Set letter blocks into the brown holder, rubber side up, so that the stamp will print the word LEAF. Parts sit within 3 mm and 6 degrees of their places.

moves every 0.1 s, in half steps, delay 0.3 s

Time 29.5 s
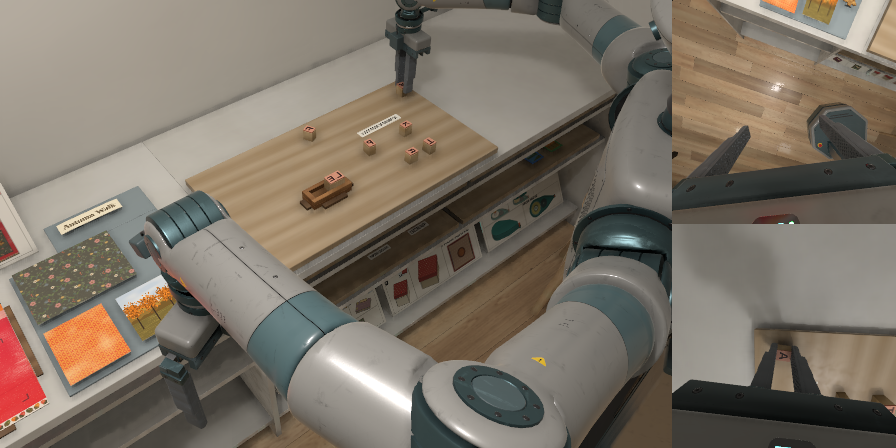C546 R543739599500600500553500415025e624664574 L462679351500600500544500590128e520599290

R488424474500476500500
R474416446500450500500
R454428414500422498500
R443450395500402500500
R434472381500390500500
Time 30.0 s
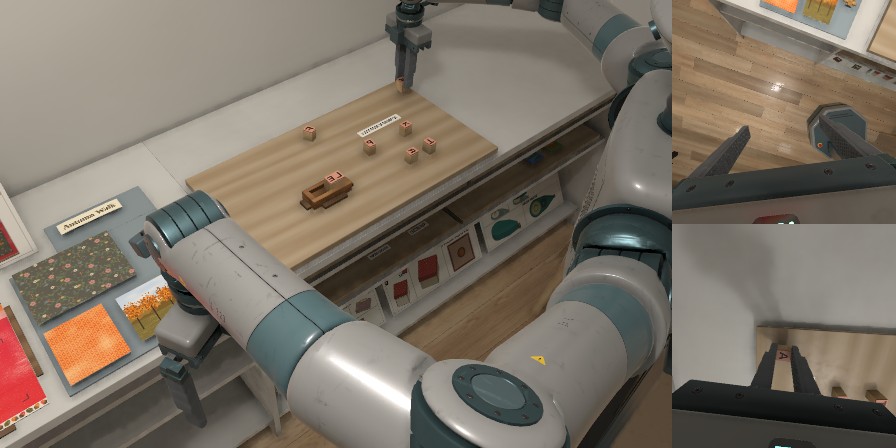C546 R543733598500600500555500417025e625662574 L462679351500600500544500590128e520599290

R433484377498386500500e437496491
R431492375498384500500e429496488
R433496375498384500500
R432498373500382500500
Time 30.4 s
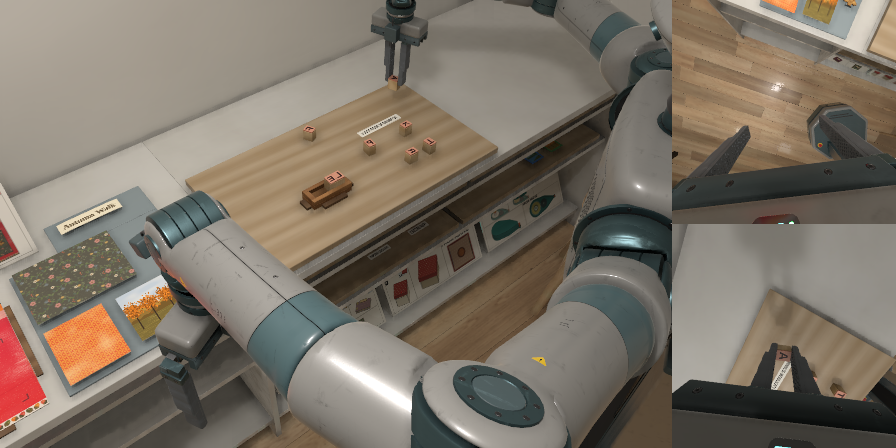C546 R536724585500600501584500445025e619659573 L462679351500600500544500590128e520599290

R431498375500382500500
R431498375500382500500
R433498375498382500500
R433498375498382500500
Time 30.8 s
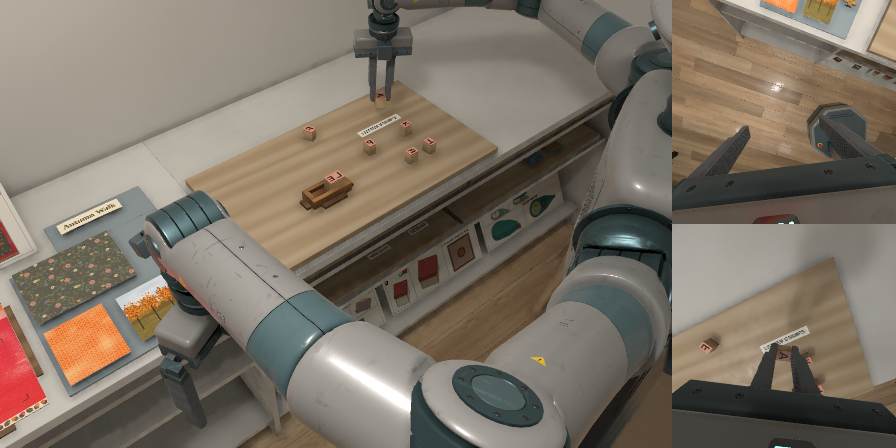C546 R525723565500600500600500507025e608659571 L462679351500600500544500590128e520599290

R433498375498382502500
R431498375500384502500e402500453
R431498375500384502500e402494449
R431500375500384502500
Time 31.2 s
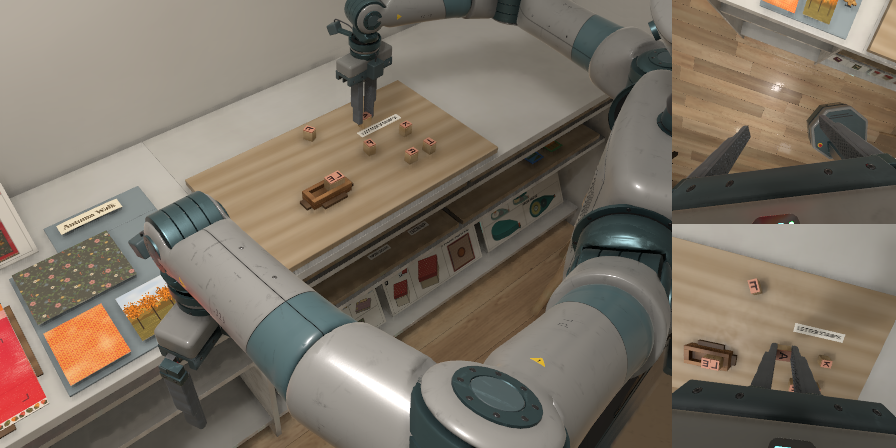C546 R512723543501600500569499573025e594660566 L462679351500600500544500590128e520599290

R433500375498384500500
R436504382498388500500
R441508390500396500500
R456514415500418502500
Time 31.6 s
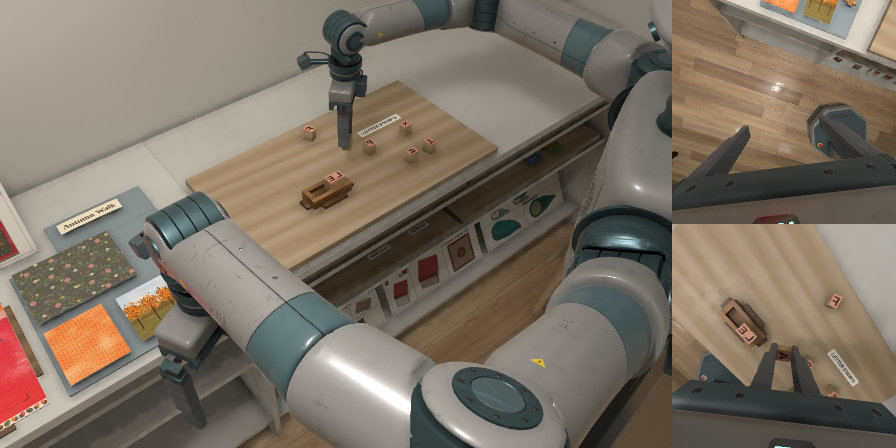C546 R501723522500600500510500599025e578659558 L462679351500600500544500590128e520599290

R468516439500442502500
R483514465500466502500
R492508483498480502500
hold
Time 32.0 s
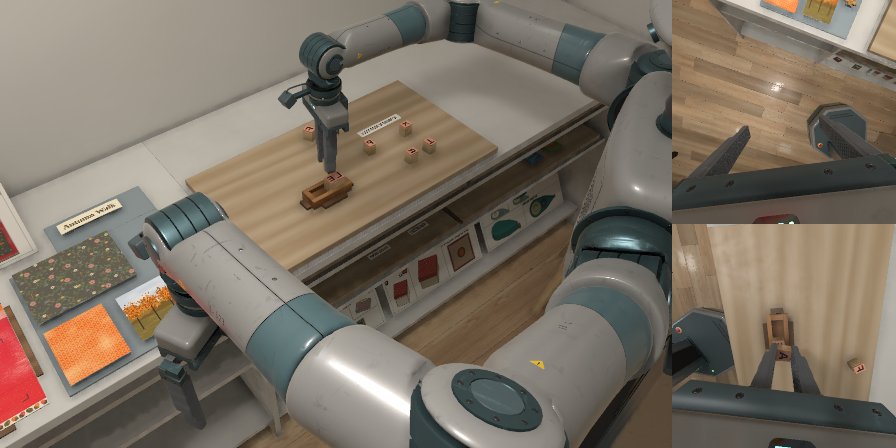C546 R492724506501600500458500591025e564659548 L461679351500600500544500590128e520599290

R501500496
R502498498500500500500
hold
hold
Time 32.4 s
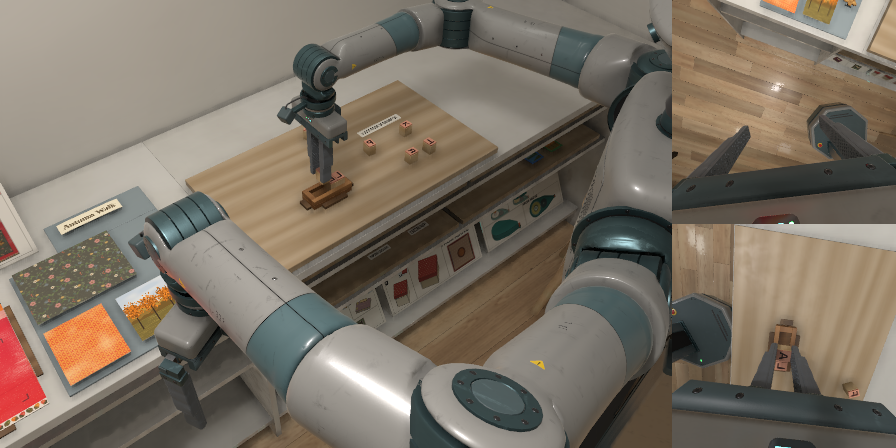C546 R489727499500600500440500580025e561660545 L462679351500600500544500590128e520599290

hold
hold
hold
R504498503
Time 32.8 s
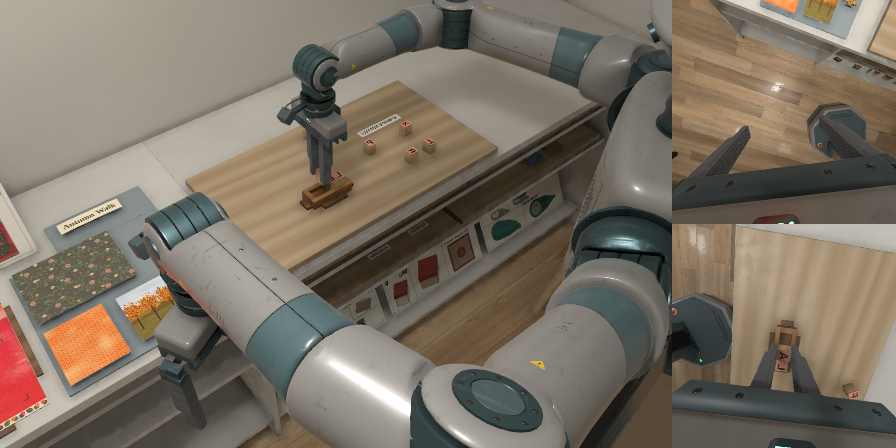C546 R489727499500600500440500580025e561660545 L462679351500600500544500590128e520599290

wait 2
R504512503
R503524505
R503534505
R503534505
R504530503
R506526503
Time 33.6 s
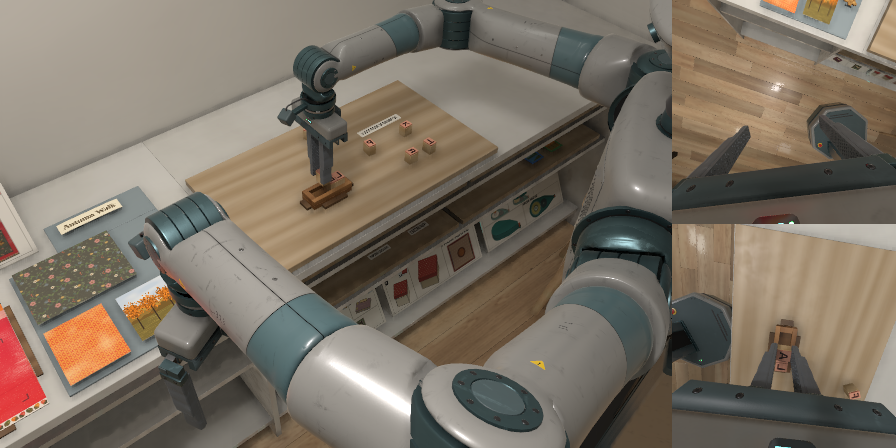C546 R489728499500600500440500580025e562661545 L462679351500600500544500590128e520599290

R506522503
R506520503
hold
hold
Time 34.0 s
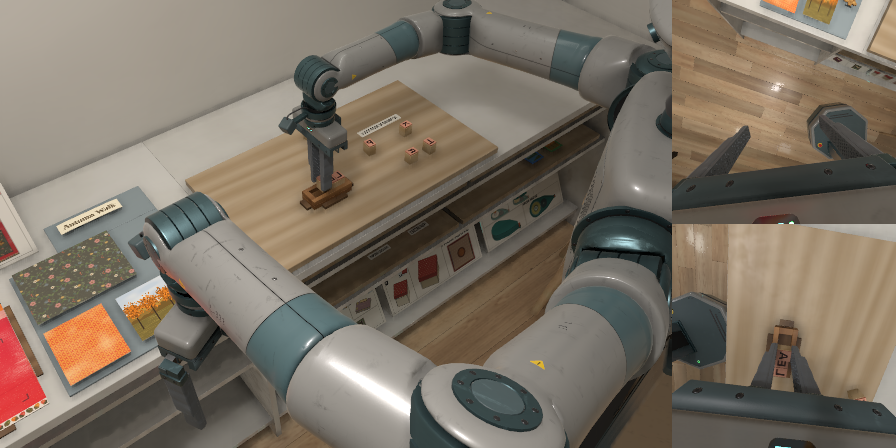C546 R489733500500600500440500580025e562664545 L462679351500600500544500590128e520599290

hold
hold
R504500503500500500515
hold
